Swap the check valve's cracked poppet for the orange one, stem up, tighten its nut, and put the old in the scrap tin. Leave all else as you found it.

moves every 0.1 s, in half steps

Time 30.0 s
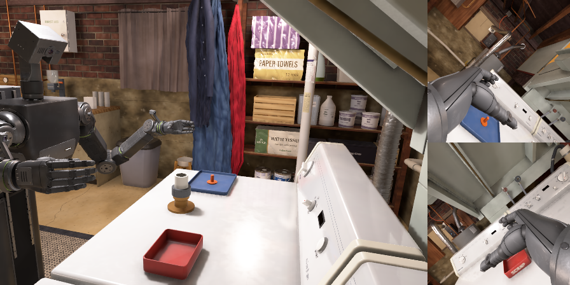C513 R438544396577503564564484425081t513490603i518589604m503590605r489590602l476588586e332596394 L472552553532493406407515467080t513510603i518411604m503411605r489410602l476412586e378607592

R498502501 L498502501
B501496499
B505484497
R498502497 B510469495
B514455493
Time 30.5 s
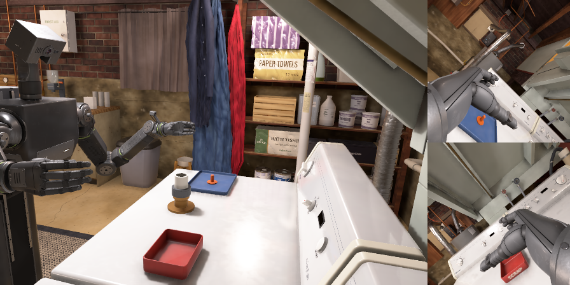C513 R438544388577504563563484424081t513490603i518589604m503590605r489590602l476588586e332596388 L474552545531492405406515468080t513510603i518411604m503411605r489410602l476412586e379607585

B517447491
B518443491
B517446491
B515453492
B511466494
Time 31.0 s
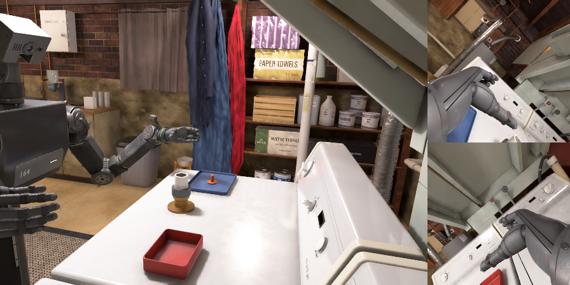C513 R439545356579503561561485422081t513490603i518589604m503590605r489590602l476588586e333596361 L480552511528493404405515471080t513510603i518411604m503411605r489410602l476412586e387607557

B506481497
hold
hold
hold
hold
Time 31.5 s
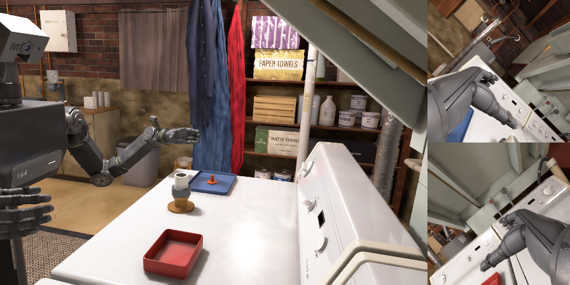C513 R439544354579504561561484422081t513490603i518589604m503590605r489590602l476588586e333596356 L480552510528492404405515471080t513510603i518411604m503411605r489410602l476412586e388607552

hold
hold
hold
hold
hold
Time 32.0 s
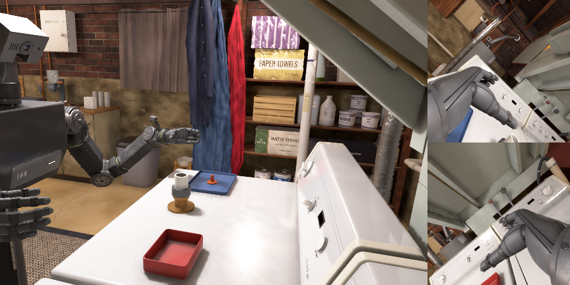C513 R439544353579503561560484422081t513490603i518589604m503590605r489590602l476588586e333596356 L480552509528493404405515471080t513510603i518411604m503411605r489410602l476412586e388607551

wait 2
R498498501 L498498501
R498490501e502488496 L498492501e504488502
R498480501e502476496 L498480501e504476502
R497468499e501462497 L498468501e503462501
R496456500e501452497 L497456502e503452501
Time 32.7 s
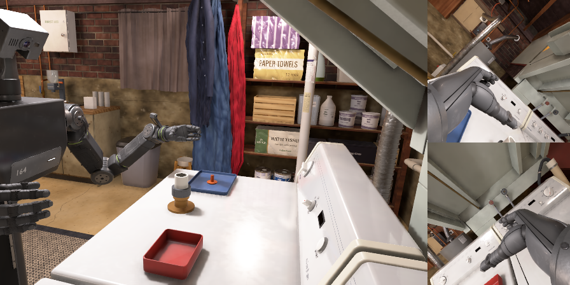C513 R440541353579503561561484422081t513490603i518589604m503590605r489590602l476588586e334593356 L481548509528493404405515471080t513510603i518411604m503411605r489410602l476412586e388605552

R496444500e506444494 L497444502e507444503
R498436501e508438490 L497436502e510440505
R498438501e506438491 L498438501e509440506
R498442501e505440492 L498442501e507440503
R498446501e502442496 L498446501e504442502
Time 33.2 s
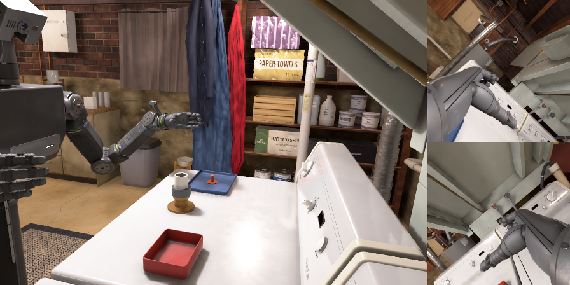C513 R439528353579504561560484422081t513490603i518589604m503590605r489590602l476588586e334582355 L481536509528493404405515471080t513510603i518411604m503411605r489410602l476412586e389594552

R497444502e502442496 L498446501e504442502
R498444501e504442495 L498444501e504442502
R498446501e502442496 L498446501e504442502
R498446501e502442496 L498446501e504442502
R498448501e502442496 L498448501e503444501
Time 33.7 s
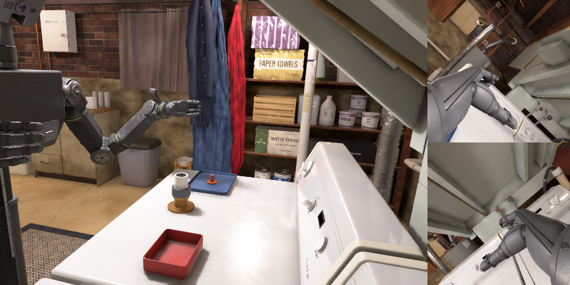C513 R440518353579504561560484422081t513490603i518589604m503590605r489590602l476588586e334571355 L481526509528493404405515471080t513510603i518411604m503411605r489410602l476412586e389582552

R496444500e502442496 L496446500e504444502
R496446500e502444496 L496448500e503444501
R496448500e502444499 L497448502e503444501
R498448501e502444499 L498448501e503444501
R498446501e502440496 L498444501e506442501
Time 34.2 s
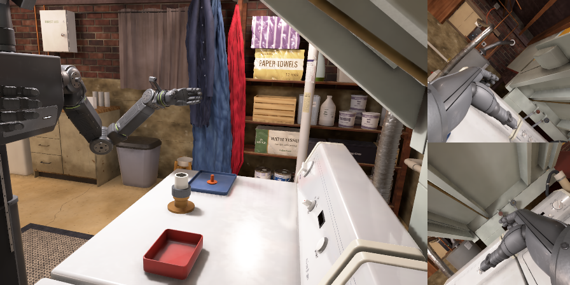C513 R439506353579503561560484422081t513490603i518589604m503590605r489590602l476588586e334560355 L480514509528493404405515471080t513510603i518411604m503411605r489410602l476412586e389571552

R498444501e504440495 L498444501e504442502
R498446501e502442496 L498448501e504442502
R498448501e503444498 L498448501e501442502
R498446501e502442496 L498446501e504442502
R498446501e501442497 L497446502e503442501
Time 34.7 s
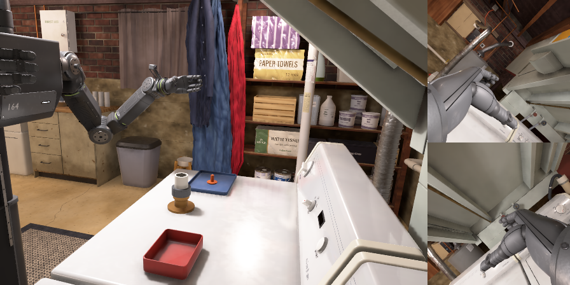C513 R440495353579503561560484422081t513490603i518589604m503590605r489590602l476588586e334549355 L481502509528493404405515471080t513510603i518411604m503411605r489410602l476412586e389560552

R496448500e501442497 L497448502e501442502
R496454500e498446501 L497456502e497446499
R496464500e498452504 L498464501e496452498
R498476501e498466501 L498476501e499466498
hold
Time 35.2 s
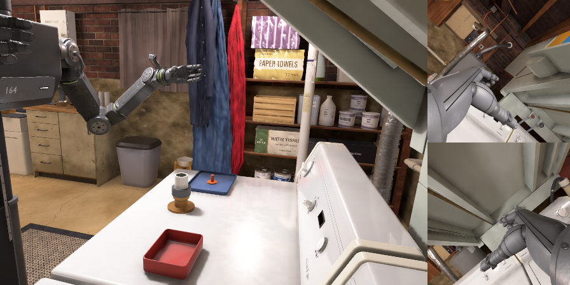C513 R439487353579503561561484422081t513490603i518589604m503590605r489590602l476588586e333539356 L480494509528493404405515471080t513510603i518411604m503411605r489410602l476412586e388550552

hold
hold
hold
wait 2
Rm500497500
Ri498500500m500480498r500487501l500496502
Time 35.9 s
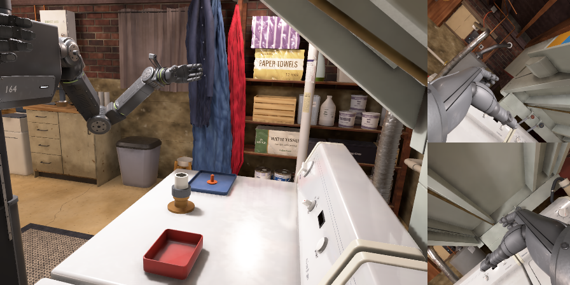C513 R440486353579503561560484422081t513490603i518589604m503587605r489590602l476588586e333538356 L481494509528493404405515471080t513510603i518411604m503411605r489410602l476412586e388549552

Ri496500500m501457483r500463494l502476506
Ri496500500m502453463r502448471l505451493
Ri497500500m501471463r502460456l506451469
Rm501490478r502483464l504472462
Rm500498493r501497484l501494472
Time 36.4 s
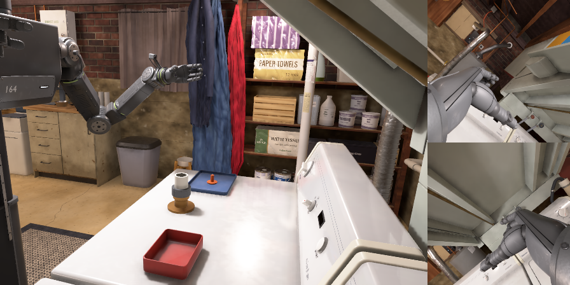C513 R440486353579503561560484422061t513490603i513589604m505538567r491534563l482532562e333538356 L481494509528493404405515471080t513510603i518411604m503411605r489410602l476412586e388549552

Rm500499496
R497502502t500501500i500499500r500500496l500500496
R502514515498498501500t500505501i500496501m500500497r500500496l500500498 L497516492510506496500
R508532531496496505500t500503501i500498501 L498532482521512492500r500501500
R517556553494494509500 L501548471533518489500
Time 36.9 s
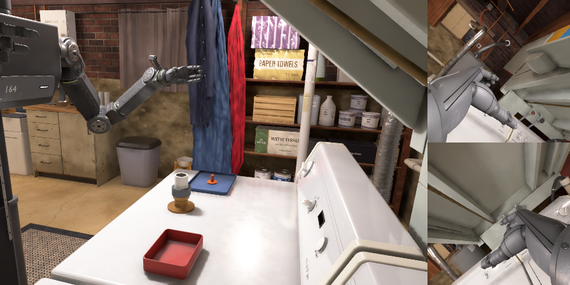C513 R440489356579505562562484423056t513493604i513586605m505537562r492534556l482533550e333539356 L480497507524498403405519476080t513510603i518411604m503411605r489410602l476412586e388549552

R524574572491492513500t500501501i500498501 L501556468539522487500
R529586583490490514500 L502560466542524488500i500501500m500501500
R530592590488488515500t500502500i500499500 L502560466543524485500t500499500l500501500
R529592591488488515500t500503501i500498501 L501560464543524485500
R529594591488488515500t500512502i500489502m500500499r500500498l501500499 L502560461543524485500
